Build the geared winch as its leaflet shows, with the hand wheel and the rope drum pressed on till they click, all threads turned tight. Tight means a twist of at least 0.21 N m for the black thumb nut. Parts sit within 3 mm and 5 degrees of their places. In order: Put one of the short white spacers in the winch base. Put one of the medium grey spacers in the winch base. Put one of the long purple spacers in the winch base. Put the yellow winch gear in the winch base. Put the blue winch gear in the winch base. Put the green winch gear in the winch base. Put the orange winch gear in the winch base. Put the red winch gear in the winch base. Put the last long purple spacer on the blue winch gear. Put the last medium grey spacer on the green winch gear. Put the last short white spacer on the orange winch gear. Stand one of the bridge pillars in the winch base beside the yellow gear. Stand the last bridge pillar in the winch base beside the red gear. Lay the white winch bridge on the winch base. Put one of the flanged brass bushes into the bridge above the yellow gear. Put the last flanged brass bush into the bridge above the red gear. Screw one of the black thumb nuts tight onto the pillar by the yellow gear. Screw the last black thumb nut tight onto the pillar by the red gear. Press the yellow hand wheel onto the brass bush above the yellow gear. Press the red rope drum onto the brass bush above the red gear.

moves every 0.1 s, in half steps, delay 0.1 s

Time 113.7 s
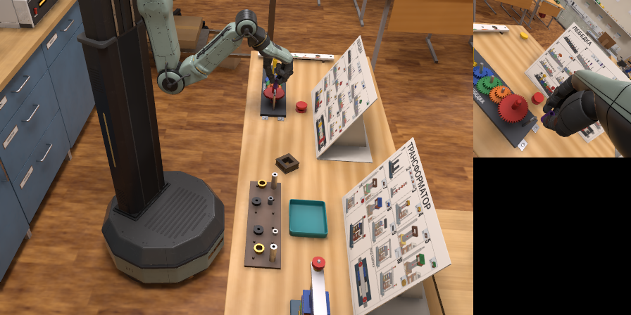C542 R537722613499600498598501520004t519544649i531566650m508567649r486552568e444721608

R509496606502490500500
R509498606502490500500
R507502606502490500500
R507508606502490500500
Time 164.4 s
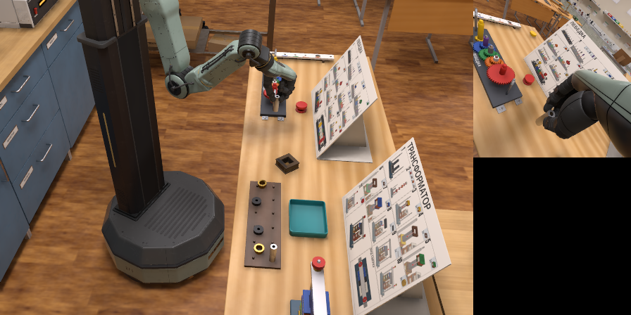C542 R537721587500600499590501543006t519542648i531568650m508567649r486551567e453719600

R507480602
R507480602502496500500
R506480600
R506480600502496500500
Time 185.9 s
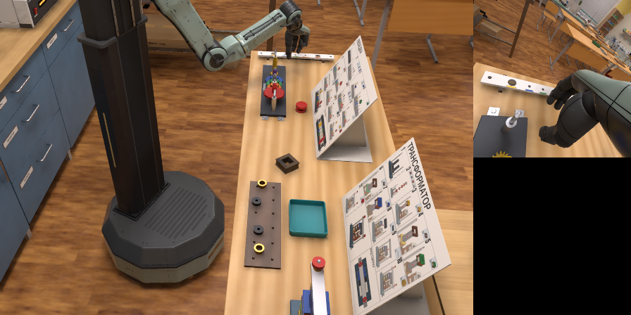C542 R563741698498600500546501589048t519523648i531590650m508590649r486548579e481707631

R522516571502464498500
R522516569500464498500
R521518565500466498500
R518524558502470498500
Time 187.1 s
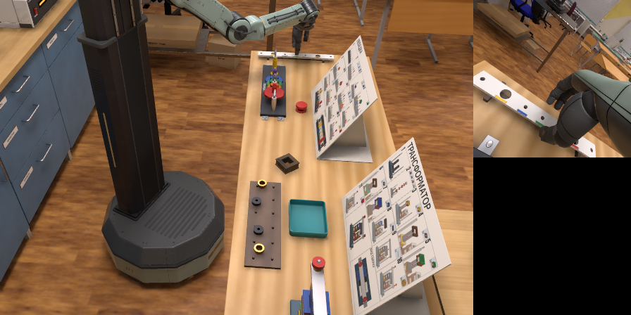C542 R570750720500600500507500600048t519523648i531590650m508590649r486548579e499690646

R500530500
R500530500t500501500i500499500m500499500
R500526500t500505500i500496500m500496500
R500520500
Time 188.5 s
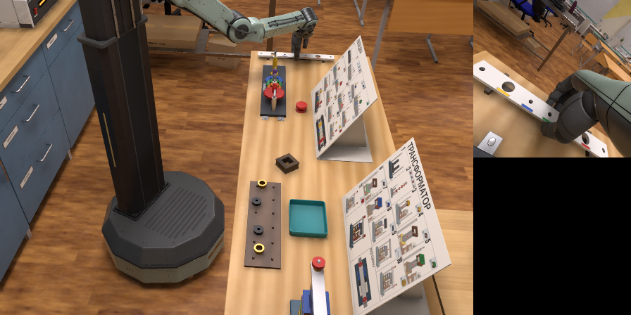C542 R570757720500600500507500600031t520532648i531581650m508581650r486548576e499689646

R497432494500510500500r500500497
R493424485500518500500r500500497
R488432476500522500500r500501497
R487440470500526500500r500501497
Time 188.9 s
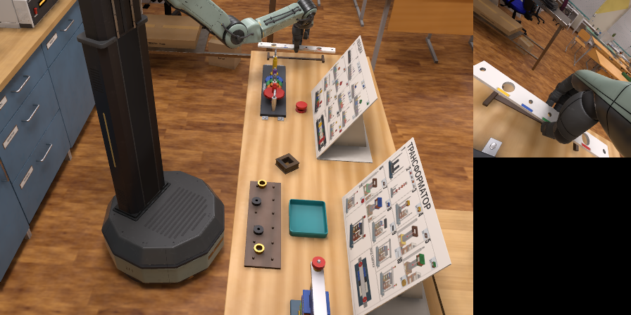C542 R568742717500600500519500598030t520531648i530580650m507580650r486549572e494696643

R484448462500532500500
R480456453498536502500r500501497
R477466447498538502500
R477474445498538500500
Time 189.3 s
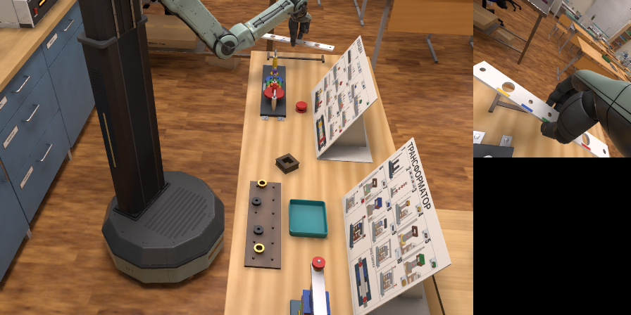C542 R565733708500600500541500591030t520531648i530580650m507580650r486550569e487702639

R476480443498536500500r500502499
R476484443500536500500
R476490443500538502500
R476492441498538502500
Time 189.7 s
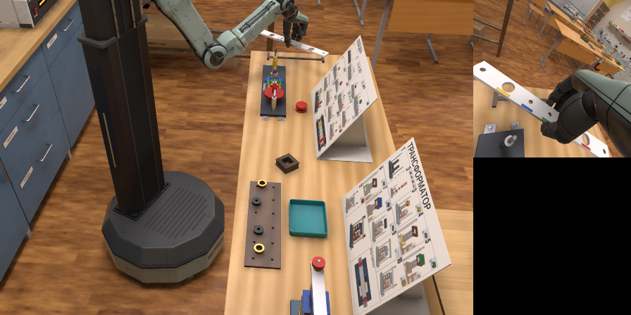C542 R559729695500600501568499573030t520531648i530580650m507580650r486552568e475711631

R476494439498536500500
R474498441498536500500
R474500441498538500500
R474498439498538500500
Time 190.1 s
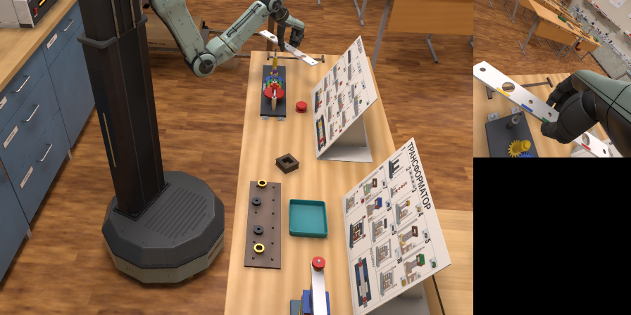C542 R553728681500600501586499551030t520531648i530580650m507580650r486552568e465715625

R474498439498538500500
R474500439498536500500
R476500441498536502500
R476502441498538502500
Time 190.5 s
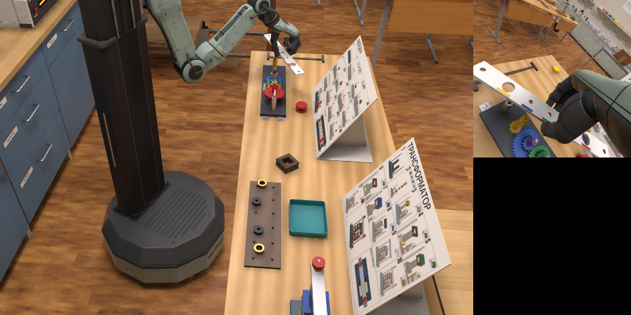C542 R548728670500600501596500529030t520531648i530580650m507580650r486552568e458718622

R474504441498538500500
R474506443498536500500
R477512447498534500500t502529490
R483516456498528500500
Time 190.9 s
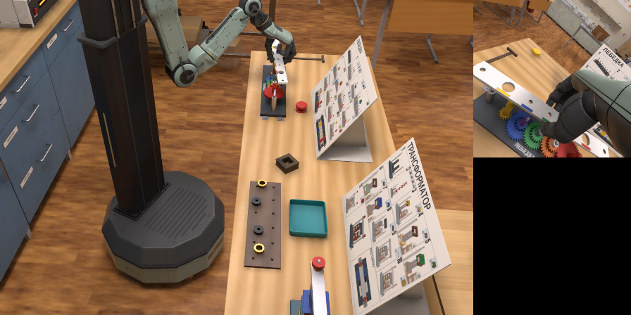C542 R543729657500600501600500501030t520531648i530580650m507580650r486552568e451720617

R490510477498516500500
hold
hold
hold
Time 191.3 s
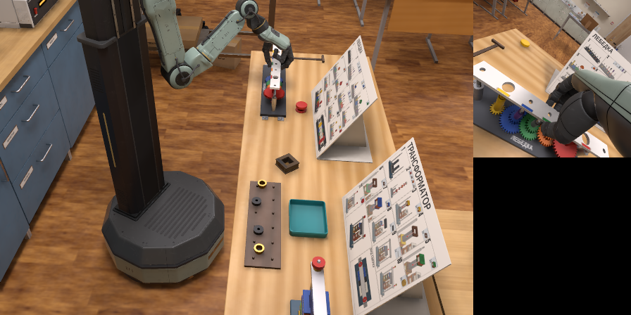C542 R541731653500600500600500491030t519532648i530580650m507581650r486552568e447720615

hold
hold
R500502498500498500500
R498508498502496498500
R496508501
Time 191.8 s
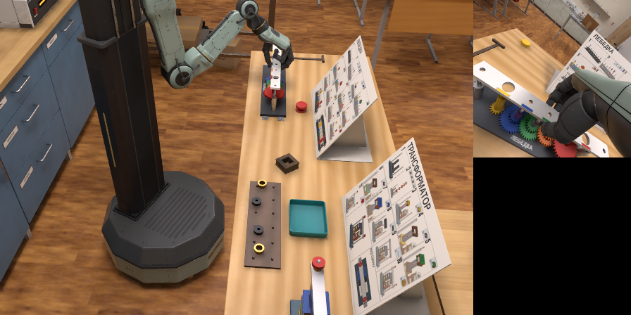C542 R541732652501600500600499492030t519532648i530580650m507581650r486552568e446720615

R496506501
R500506500
R500508500
R500510500
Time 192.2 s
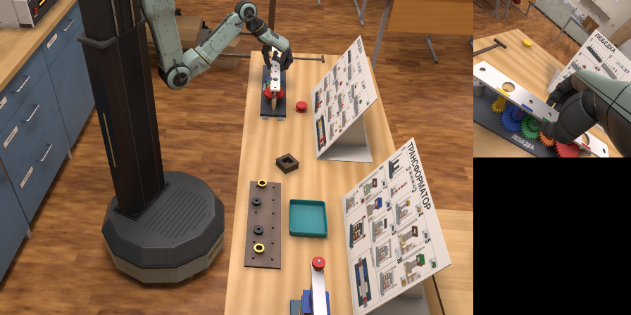C542 R541734653501600501600499493030t519532648i530580650m507581650r486552568e445721614

R500510500
R500508498
R500508498
R500510500
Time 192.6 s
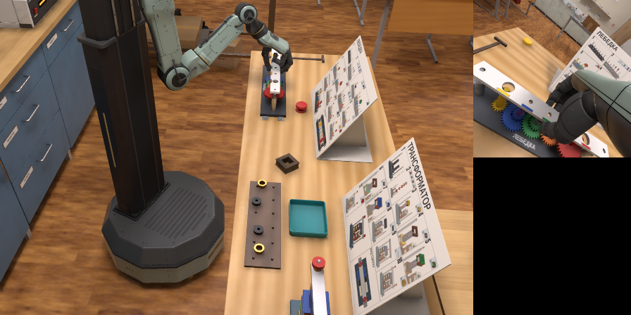C542 R541736652501600501600499493030t519532648i530580650m507581650r486552568e444721613

R500510500
R500510500
R500510500
R500510500
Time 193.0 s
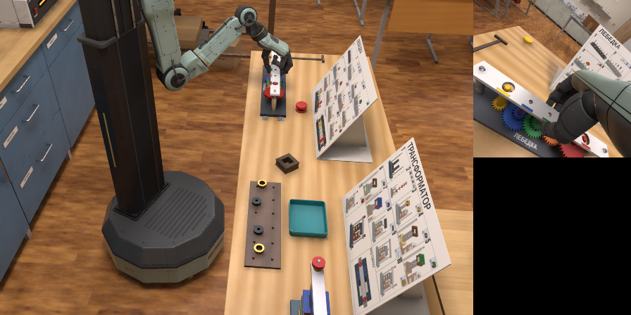C542 R541738652501600501600499493030t519532648i530580650m507581650r486552568e443721613

R500508500
R500506500
hold
hold
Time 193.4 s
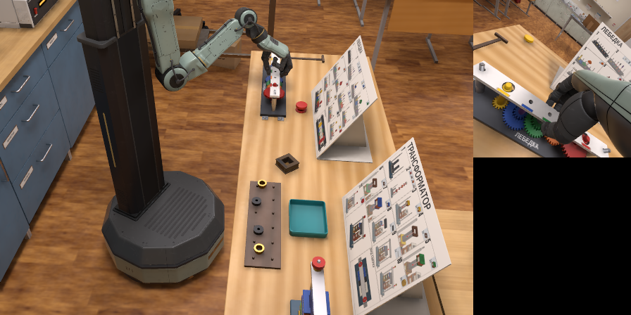C542 R541740652501600501600499493030t519532648i530580650m507581650r486552568e442721613

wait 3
R498500500
R498504500
R500508500
R500508500
R500508500
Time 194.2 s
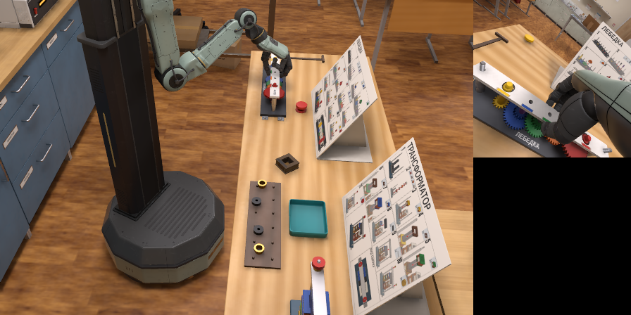C542 R541741653501600501600499493030t519532648i530580650m507581650r486552568e442721612

R500508500
hold
hold
R500500500t501527492i499485496
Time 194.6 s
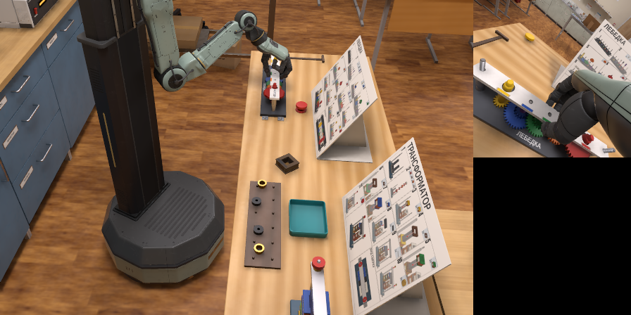C542 R541742653501600501600499493030t519532648i531580650m507581650r486552568e441721612

R500502500t500513497i499493498m500493498
Rt501500500i499500500m500500501
Rt501500500i500501500m500501500
Rt500500499i500501500
Rt500500499i500501500m500501500
Rt500499500i500501500m500501500
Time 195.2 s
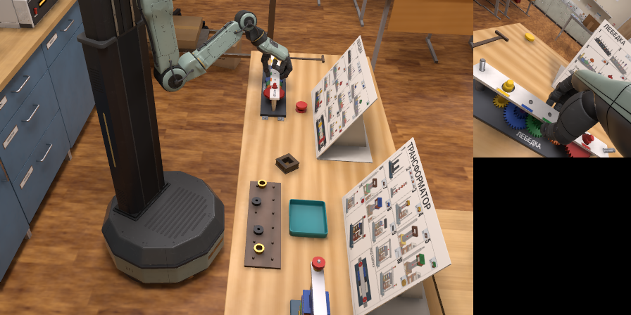C542 R541742653501600501600499493035t519529648i530583650m507583650r486552568e441721612

Rt500495501i500506500m500505500r500499501
Rt500491500i500508499m500509499r500498505
Rt500494500m500507499r500497508
Ri500503500m501503500r500497508
R500494498r500499506
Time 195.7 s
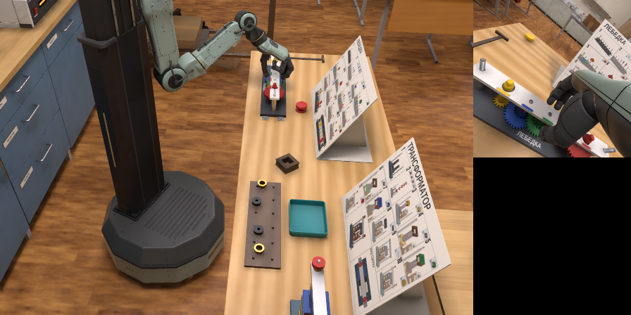C542 R541743653501600501600499493049t519522648i530590649m507590650r486550573e441721612

R499466496r500500504
R498436490500504500500t500503500i500499500m500498500
R495432460500512500500t500505500i500495500m500495500
R490446429500520500500m500495500
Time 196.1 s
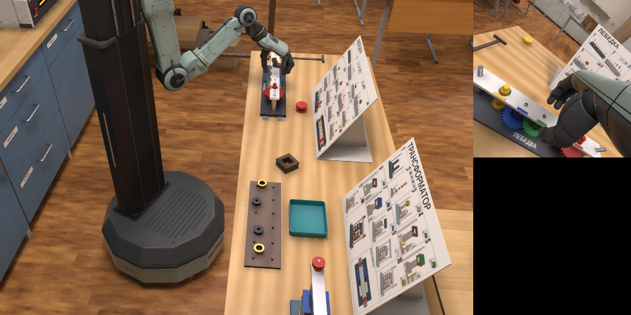C542 R540733650502600501600499490048t519523648i530590650m508589650r486549579e444721613

R487468407500524500500t500504500i500495500m500496500
R487488397498524502500i500499500
R486502393498524502500t501511498i500494499m500494498r500500498
R487508395498526500500t500501500i500499500m500499500r500500501
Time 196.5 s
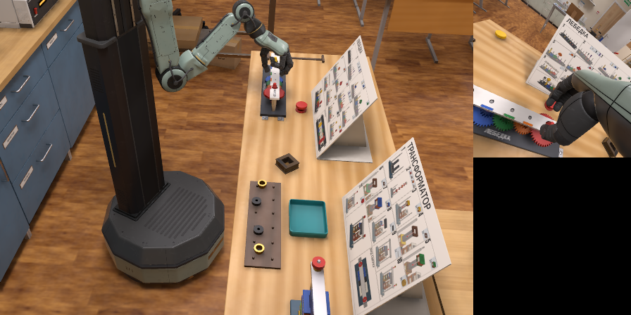C542 R538727630501600501596499473038t519528648i530585650m508584650r486549579e440721610

R487512395498526500500t500505499i500497499m500497499r500500499
R487514395498526500500t500496501i500502500m500503501r500500501
R487514395498526500500t500497501
R487514395496526501500
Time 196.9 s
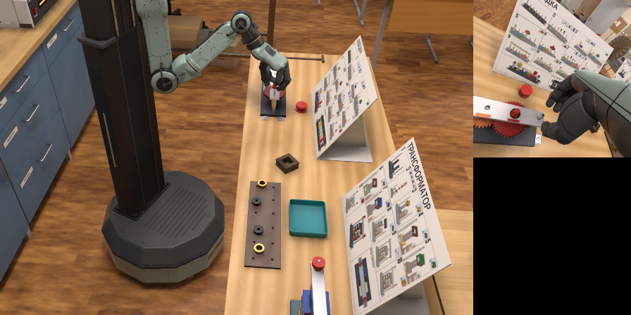C542 R535730607501600501589500455033t520531648i530583649m508583649r486549579e434721609

R487516395496526501500
R485516395498526500500
R485514395498526500500
R487514395498526500500
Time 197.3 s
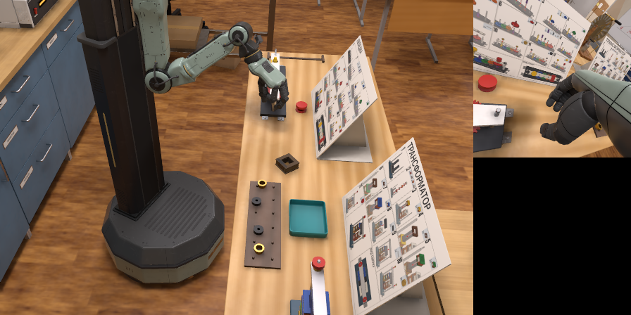C542 R532733584501600501579500439037t519528649i530584649m508584650r486549579e433721609

R487516395498526500500
R487516395496526501500
R487514395496526501500
R487514395498526500500
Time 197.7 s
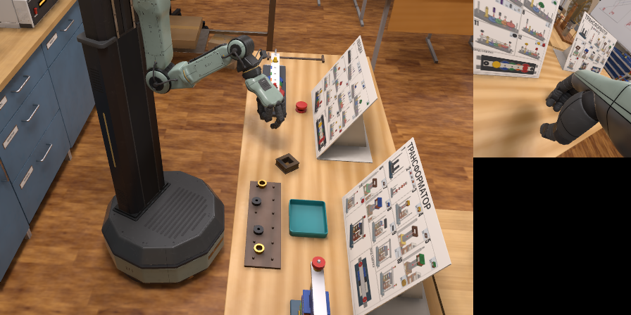C542 R529736561501600501566500425037t519528649i530584649m508584650r486549579e437721608

R486514393498526500500
R486516393496526501500
R487516395496526501500
R487518397498526502500
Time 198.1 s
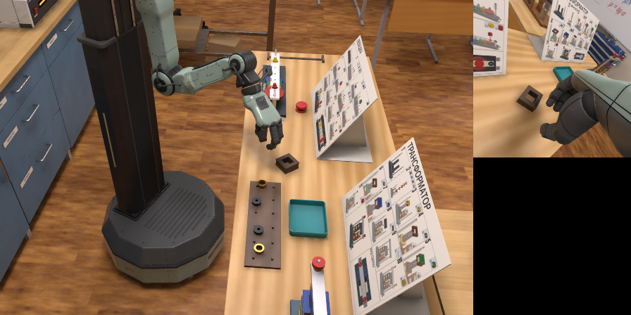C542 R526739540501600501552500415037t519528649i530584649m508584650r486549579e442721605

R487520397498524502500
R488522401498524500500
R491524420498520500500
R493524442496516501500
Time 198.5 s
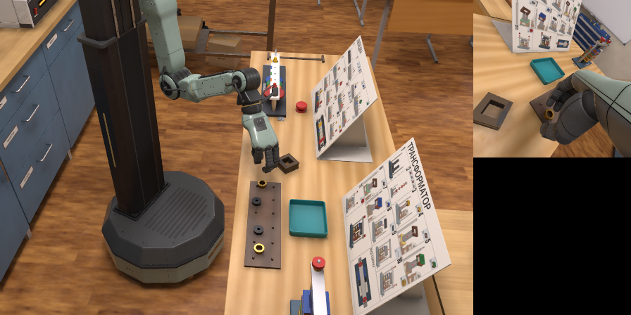C542 R523744516500600501534501406037t519528649i530584649m508584650r486549579e450719595

R495516470
hold
hold
R500500500
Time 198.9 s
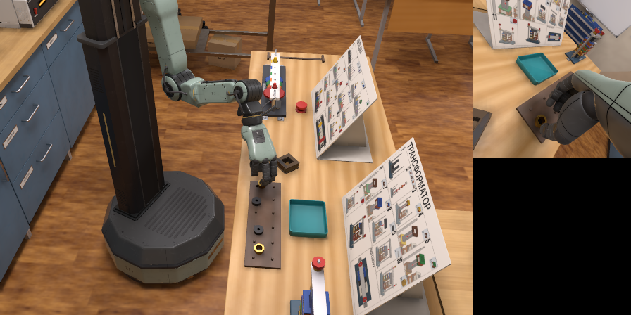C542 R522747510500600500529500404037t519528649i530584649m508584650r486549579e451719594

R500504498
R502516498
R502528500
R500532500
